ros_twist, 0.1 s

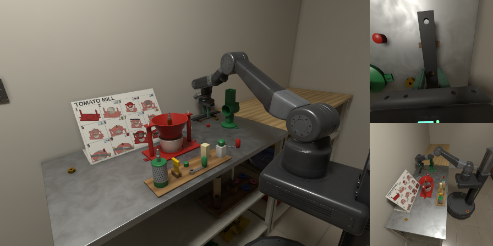R 733 -299 30, 0 0 -100, 99 -15 0, 30. Base. Camera -53 730 475, 65 -67 -36, -73 -68 -4

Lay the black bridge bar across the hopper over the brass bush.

twist: {linear: {x: -0.042, y: 0.120, z: 0.137}, angular: {x: 0.00, y: 0.00, z: 0.00}}
gripper: {position: 0.001}
cmd_vel: {linear: {x: 0.000, y: 0.000}, angular: {z: 0.00}}
